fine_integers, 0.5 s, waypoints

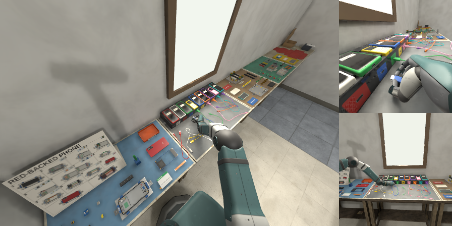R 541 589 13, -4 72 -69, 100 9 3, 3, tips 16 34 106, 18 59 108, 7 46 61. Base. Head 52 50. Camera -13 234 825, 40 51 -77, 79 -62 0
54096,58888,1255,-16530,-18342,-7393,331,1613,3393,10614,1812,5856,10841,666,4592,6105,0,0,0,9080,8726

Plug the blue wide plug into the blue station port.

53473,57961,-292,-16596,-18299,-7405,0,1754,4254,10094,2063,4752,10229,667,4504,6155,7,0,-12,9080,8726
